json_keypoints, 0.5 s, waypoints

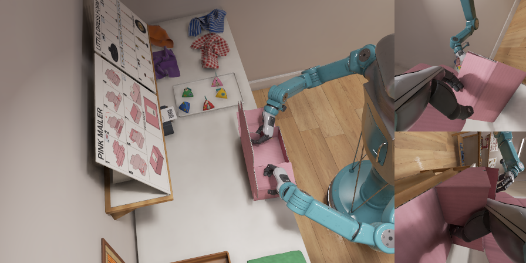R 623 -117 804, 68 2 -73, 2 100 5, 0, tips 16 37 124, 21 51 125, 4 50 124. L 624 148 902, 43 -30 -85, 12 95 -28, 49, tips 15 -14 124, 21 -77 125, 5 -80 126. Base. Camera 821 822 2213, 3 -59 -80, -98 12 -12
{"right": {"points": [540.9, -119.4, 891.2, 622.6, -126.9, 803.1, 622.9, -106.9, 804.0], "thumb": [16.1, 37.3, 123.9], "index": [21.4, 50.9, 125.2], "middle": [3.8, 50.2, 124.2]}, "left": {"points": [572.2, 184.3, 1004.4, 627.9, 180.7, 892.7, 619.4, 114.7, 912.0], "thumb": [15.3, -14.0, 123.9], "index": [20.7, -77.1, 125.0], "middle": [4.7, -79.6, 125.8]}, "base": [0.0, 0.0, 0.000]}

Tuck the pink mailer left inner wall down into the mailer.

{"right": {"points": [540.9, -119.3, 888.0, 622.7, -126.7, 800.0, 623.1, -106.8, 800.9], "thumb": [19.8, 49.2, 119.9], "index": [20.0, 44.1, 122.1], "middle": [3.9, 47.2, 123.1]}, "left": {"points": [572.3, 147.9, 955.4, 618.9, 182.6, 844.5, 619.8, 110.9, 845.6], "thumb": [15.3, -14.2, 124.0], "index": [21.6, -82.2, 125.6], "middle": [4.7, -79.8, 125.8]}, "base": [0.1, 0.0, 0.000]}
